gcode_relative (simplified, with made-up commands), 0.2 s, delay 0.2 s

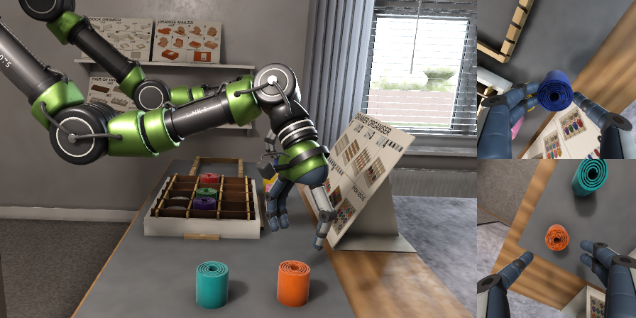R 718 -342 137, 0 0 -100, -60 80 0, 72, tips 0 -45 145, 12 44 147, -12 44 147. L 766 310 119, 0 0 -100, 89 45 1, 48, tips 0 32 145, 12 -33 146, -12 -33 146. Base. Camera 607 -985 415, 1 97 -24, 100 0 4

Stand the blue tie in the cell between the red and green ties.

T1 G91 G1 X0.0 Y0.0 Z0.0 A0.0 B0.0 C0.0 S71.9
T2 G91 G1 X-31.4 Y-30.5 Z8.7 A-0.1 B0.1 C0.9 S32.9
